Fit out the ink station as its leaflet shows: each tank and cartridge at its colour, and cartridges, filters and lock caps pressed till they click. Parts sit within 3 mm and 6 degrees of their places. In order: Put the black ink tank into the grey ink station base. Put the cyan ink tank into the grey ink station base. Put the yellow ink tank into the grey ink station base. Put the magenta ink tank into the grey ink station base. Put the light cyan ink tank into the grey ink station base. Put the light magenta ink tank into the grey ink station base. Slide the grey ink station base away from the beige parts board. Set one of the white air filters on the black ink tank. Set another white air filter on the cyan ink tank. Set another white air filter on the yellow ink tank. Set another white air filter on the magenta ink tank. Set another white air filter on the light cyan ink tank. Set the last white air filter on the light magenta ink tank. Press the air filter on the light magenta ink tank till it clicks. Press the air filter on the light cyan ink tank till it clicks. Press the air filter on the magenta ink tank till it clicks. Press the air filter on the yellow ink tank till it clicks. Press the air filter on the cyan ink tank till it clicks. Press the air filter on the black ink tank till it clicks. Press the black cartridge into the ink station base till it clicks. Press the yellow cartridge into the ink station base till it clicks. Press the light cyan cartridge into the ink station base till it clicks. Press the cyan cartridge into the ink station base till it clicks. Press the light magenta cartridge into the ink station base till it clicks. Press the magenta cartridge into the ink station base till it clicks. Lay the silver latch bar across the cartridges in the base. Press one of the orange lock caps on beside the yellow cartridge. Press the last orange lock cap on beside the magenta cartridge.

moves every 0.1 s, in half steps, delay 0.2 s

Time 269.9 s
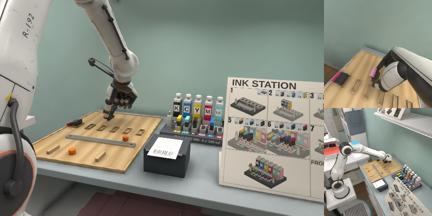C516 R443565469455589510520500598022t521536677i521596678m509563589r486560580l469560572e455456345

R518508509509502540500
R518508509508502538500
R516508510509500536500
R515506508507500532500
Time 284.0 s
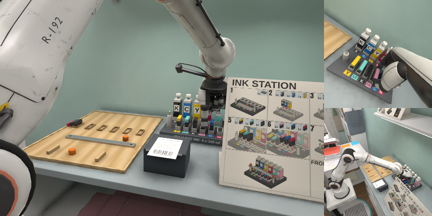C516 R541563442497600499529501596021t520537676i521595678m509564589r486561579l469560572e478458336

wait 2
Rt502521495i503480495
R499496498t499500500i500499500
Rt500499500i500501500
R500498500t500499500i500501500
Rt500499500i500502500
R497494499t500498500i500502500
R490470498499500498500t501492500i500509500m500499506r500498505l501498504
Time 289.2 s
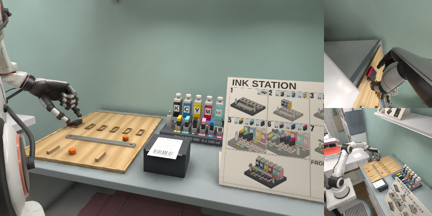C516 R404570463569570484522501598037t521526677i521606678m509562605r486557594l469556584e406480359

R502510499
R501504497
R501500497
hold
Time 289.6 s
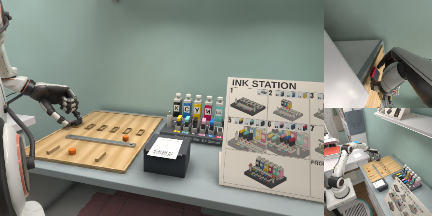C516 R404573463570570484522501598037t521526677i521606678m509562605r486557594l469556584e405482360

hold
Rt500506500i500495500
hold
Ri500495500
Rt500504500i500495500
Rt500504500i500495500
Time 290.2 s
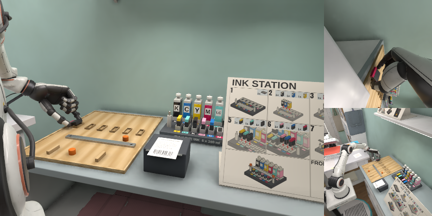C516 R404573463569570484522501598030t521531677i521602678m509562605r486557594l469556584e405482360

Rt500504500i500495500
Rt501504500i500495500
Rt501501500i500499500
Rt501505499i501495499m500500499r500500498l501500499
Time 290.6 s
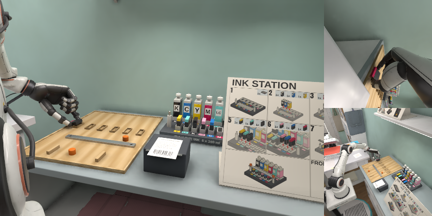C516 R404573463569570484522501598023t521535677i522598678m509562605r486557594l469556584e405482360

Rt501510498i501490498m500499495r500500496l501501496
Rt501512497i501487497r500500496
Ri501488497m500500495r500500496l501501496
Rt500513497i501487497m500500495r500500496l501501497
Rr500500496l501501497
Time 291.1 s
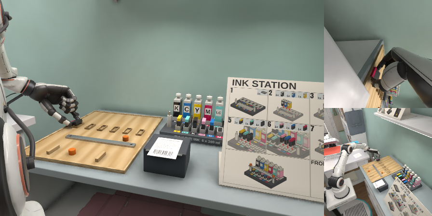C516 R404573463569570484522501598021t521536676i522597678m509561601r486557590l470557581e405482360

Rm500500496r500501496l500501497
Rm500500496r499501496l500500497
R504488498501500502500t502513497m500500496r499501496l500501497
R506474499501500506500m500500496r499501496l500501497
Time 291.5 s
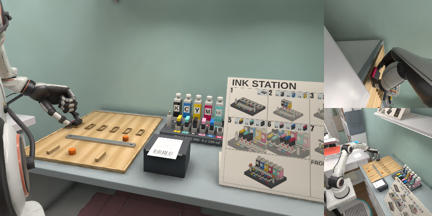C516 R404573463569570484522501598021t521536676i521596678m509561595r486558585l470558576e405482360

R514468502503500514500
R526474503505500522500m500502498r500502498l500501498
R535482502506502530500
R538484503507502537500
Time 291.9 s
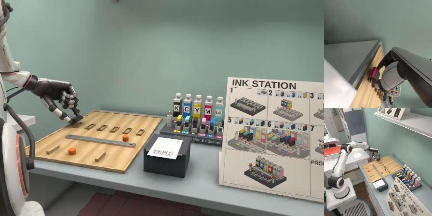C516 R405569464564575485522501598021t522536676i521596678m509562591r486559581l469559573e408478358

R540484504509500540500t500512497m500501499r500502499
R542486503509500540500
R542486503509500540500
R540488504508500538500
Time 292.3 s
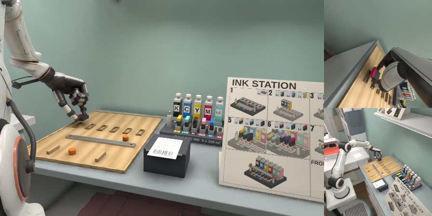C516 R413567465539591490522501598023t521536676i521596678m509564589r486561580l469560572e422464351

R540488504508500538500
R542490503508500538500
R541490502510500538500
R539492502510500538500
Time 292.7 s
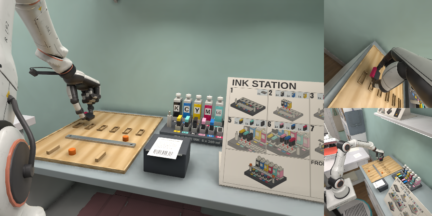C516 R420566467513599496521501598023t521536676i521596678m509564589r486561580l469560572e433457345

R538494503509500536500
R534496505506500530500
R529496503506500526500
R525496501505500522500
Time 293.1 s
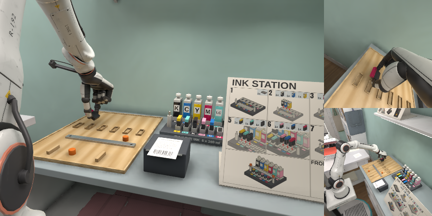C516 R426565468487599502521500598023t521536676i521596678m509564589r486561580l469560572e441454342

R524500499504500521500
R521502503505500520500
R521502503505502520500
R521500501504502521500
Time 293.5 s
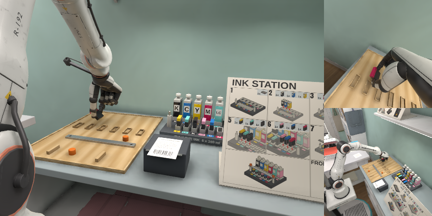C516 R430565469472596506520500598023t521536676i521596678m509564589r486561580l469560572e445454342

R522500500503500523500
R526502503505500527500
R531502504506500530500
R536504504509500536500
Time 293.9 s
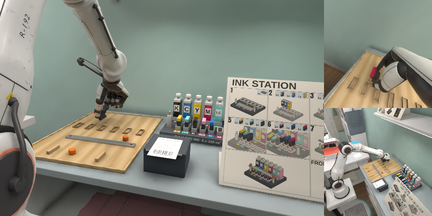C516 R434565470459591508521500598023t521536676i521596678m509564589r486561580l469560572e449454343

R537504506510500537500
R537506506508500538500
R537506506509500540500
R537506506509500540500
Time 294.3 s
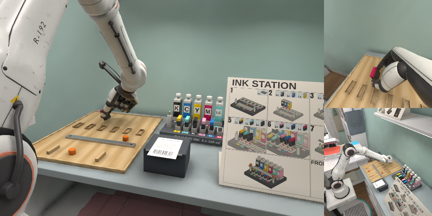C516 R441565472435575514520499598023t521536676i521596678m509564589r486561580l469560572e459460350

R534506505506500535500
R529506503506502530500
R521506501506502524500
R513508498504500516500
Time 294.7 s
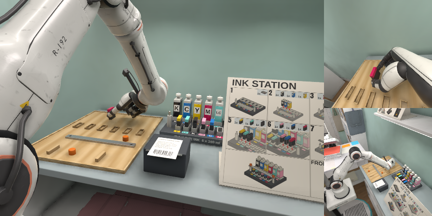C516 R447566474419555518521498598023t521536676i521596678m509564589r486561580l469560572e468468356

R506506499
R502504499
hold
hold
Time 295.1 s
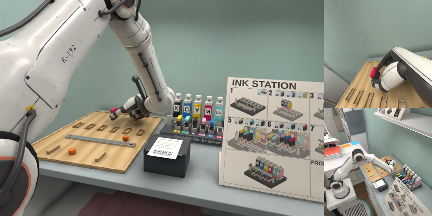C516 R449567475415549519521498598023t521536676i521596678m509564589r486561580l469560572e470471359

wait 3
R499498498501500502500
R496498497
hold
hold
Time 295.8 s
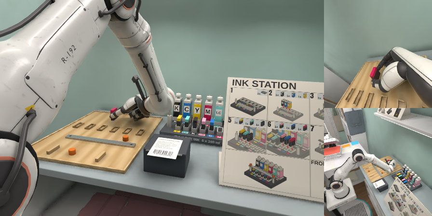C516 R449567475415549519521498598023t521536676i521596678m509564589r486561580l469560572e470472359

hold
R501506497498502496500
R501512497499502494500
R499512498
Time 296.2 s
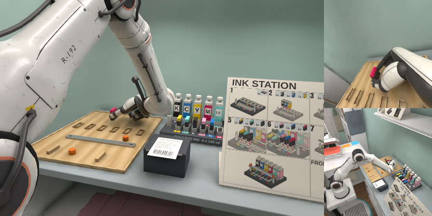C516 R448567474415549519521498598023t521536676i521596678m509564589r486561580l469560572e470472359

R500510500t500512498i502487497
R500506500
R501504497
hold
